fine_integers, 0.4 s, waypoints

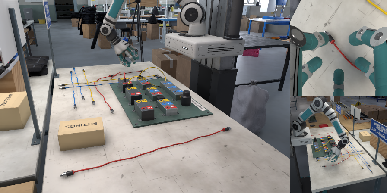R 313 -270 84, -59 13 -80, 74 -31 -59, 56, tips 0 -36 146, 35 -11 146, 21 29 146, -21 29 146, -34 -11 146. Base. Camera 714 1095 437, -31 -87 -39, -94 34 0
31281,-27030,8366,-21399,-14910,5951,5600,0,-3593,14629,3456,-1071,14609,2080,2931,14626,-2103,2938,14636,-3360,-1096,14625,0,0,0

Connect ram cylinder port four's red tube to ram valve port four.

29171,-28940,7428,-19740,-15964,5778,5636,0,-3601,14628,3469,-1065,14604,2107,2948,14607,-2109,2990,14572,-3372,-1092,14620,2,-5,-1
